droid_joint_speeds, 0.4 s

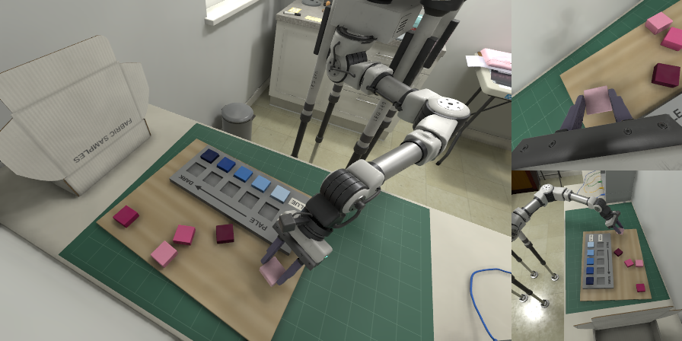R joints -73 95 93 88 91 48 -9, 878 252 73, 63 -9 -77, -15 -99 -1, 43. Torso joints 611. Base. Camera 1041 312 587, -49 -42 -76, -69 72 6

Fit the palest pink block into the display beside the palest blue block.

[-0.22, 0.27, 0.07, 0.90, 0.67, 0.11, -1.44, 0.70, 0.000, 0.000, 0.000, 0.000]
